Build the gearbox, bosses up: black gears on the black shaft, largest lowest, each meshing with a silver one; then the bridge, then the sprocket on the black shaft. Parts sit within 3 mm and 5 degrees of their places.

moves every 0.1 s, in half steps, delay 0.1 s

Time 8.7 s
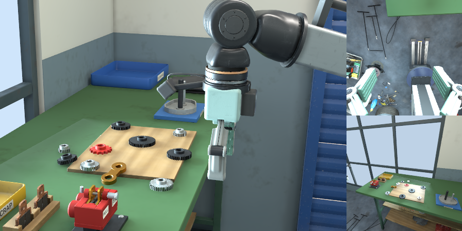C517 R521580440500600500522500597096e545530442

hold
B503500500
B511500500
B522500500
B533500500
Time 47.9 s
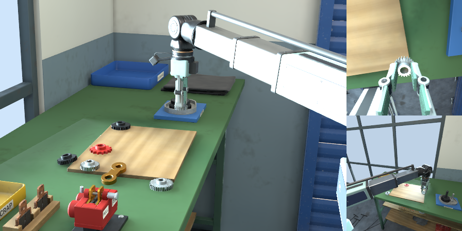C517 R509606637500600500533500594024e523552616

R509454632500506500500
R508462635500508500500
R508466635500508500500
R509474637
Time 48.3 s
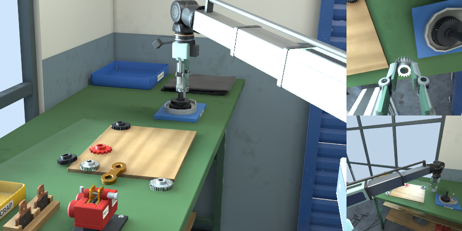C517 R510597659500600500537500593024e523544637

R508480638500506500500
R509488637500506500500
R509494632
R508500615502504499500
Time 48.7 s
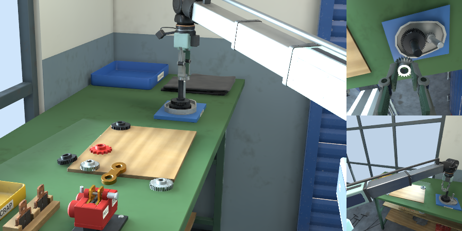C517 R512594682500600499540501591024e523540660

R505502592
R504504560
R502502532
hold
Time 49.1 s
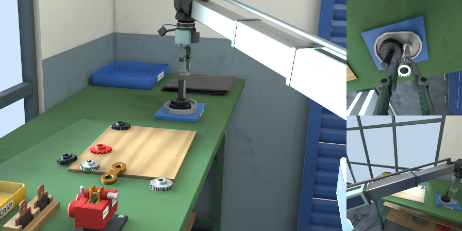C517 R513594698500600500542500591024e523540676

hold
hold
R497512500
R497526500
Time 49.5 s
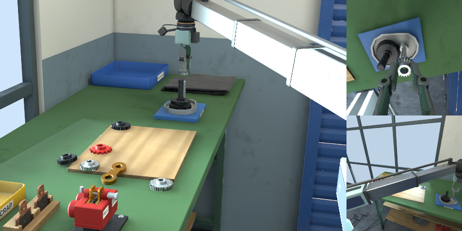C517 R513594700500600500542500591024e523541677

R497534500
R498532501
R500528500
R500528500
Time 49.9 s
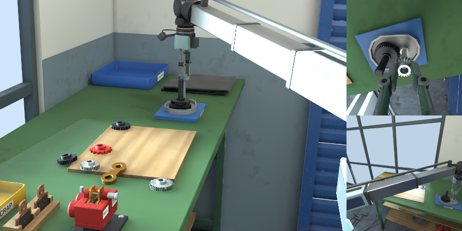C517 R513599700500600500542500591024e523545677

R500538500
R500550500
R500566500
R500574500
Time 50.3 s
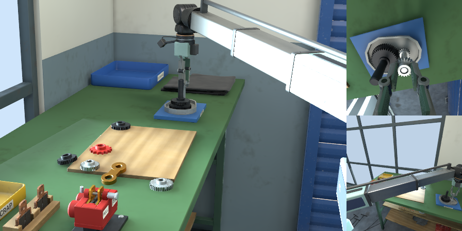C517 R513606700500600500542500591024e523550677

R500566500
R500548500
R500528500
hold
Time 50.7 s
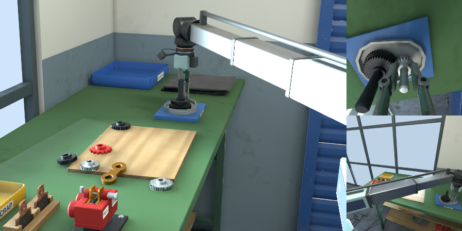C517 R513616700500600500542500591024e523560677

hold
hold
R500502500500500500510
hold
hold
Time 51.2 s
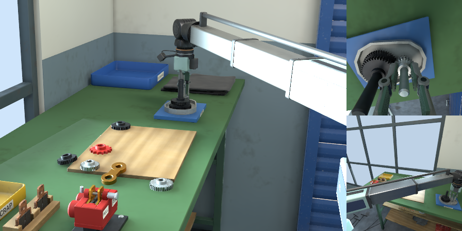C517 R513617700500600500542500591024e523561677

hold
hold
hold
R499490498
R499468498
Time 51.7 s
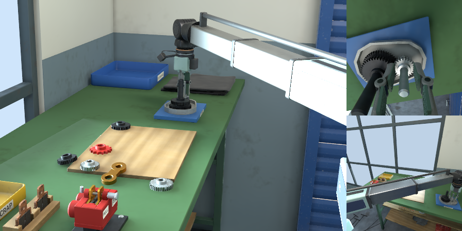C517 R513617700500600500542500591034e523561677

R500436500
R500404500
R491394489500500500512
R473402468
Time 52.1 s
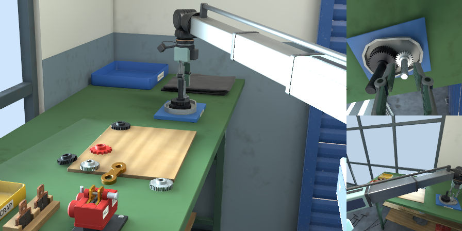C517 R512606700500600500542500591034e522554677

R449434441
R426472418
R416506404
R410526400
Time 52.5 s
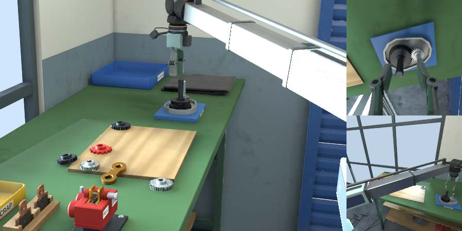C517 R504596690500600500542500591046e517542670

R412534399
R410536400
R412538399498500501500
R412538399
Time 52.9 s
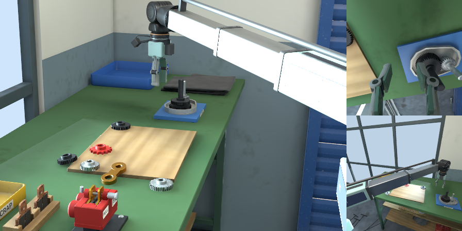C517 R489601674500600500542500591046e504547654

R411538397
R411538397
R411538402
R417536405
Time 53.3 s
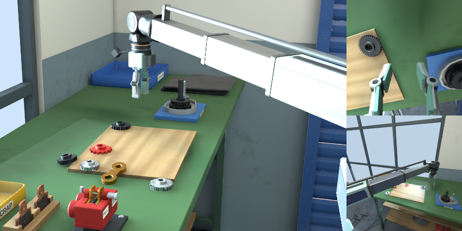C517 R474608657500600500542500591046e491552639

R425532416
R442524434
R461516457
R480510477
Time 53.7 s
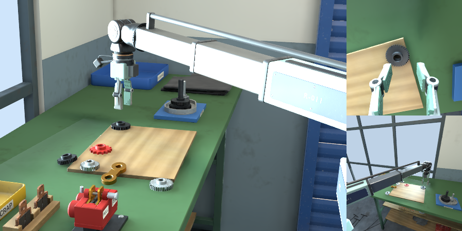C517 R463613643500600500542500591046e480557626

R493504490
hold
hold
hold
R502514499
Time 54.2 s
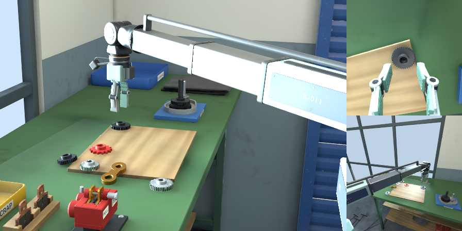C517 R461614641500600500542500591046e478558623

R503530498
R504548495501500502500
R504556495
R504550495
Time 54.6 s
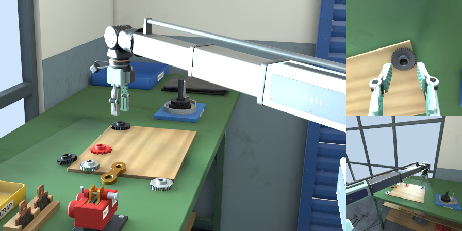C517 R461618641500600500542500591046e478562623

R502542499
R502526499
hold
hold
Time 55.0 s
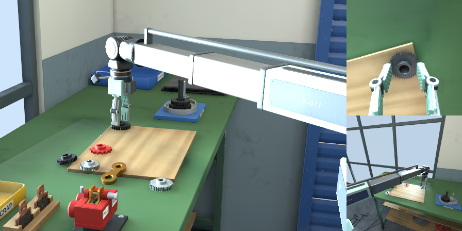C517 R462625640499600500542500591046e479569622

hold
R500500500500500500472
hold
hold
hold
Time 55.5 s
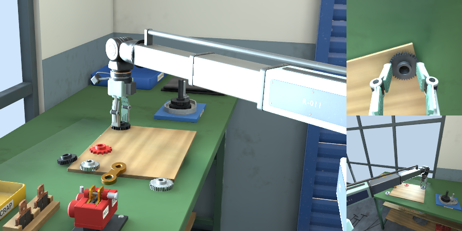C517 R462625640499600500542500591038e479569622

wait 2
R500496500
R500476500
R502450503
R515418516
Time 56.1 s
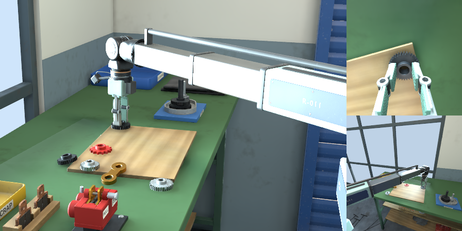C517 R462624640499600500542500591028e479568622

R532396531
R554394554
R574402569
R586420582
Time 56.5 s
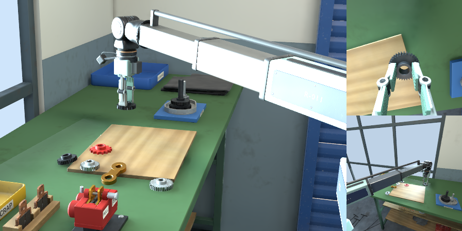C517 R467608646499600500542500591028e483555626

R595436591
R597446597
R601456599500500497500
R603464600
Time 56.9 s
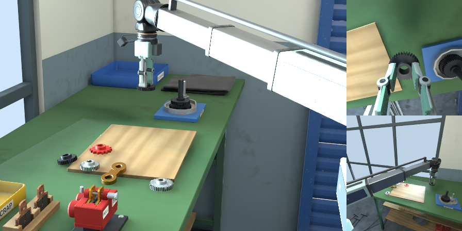C517 R483597661499600500542501591028e496544639

R603472600
R601482599
R598490594
R581498579
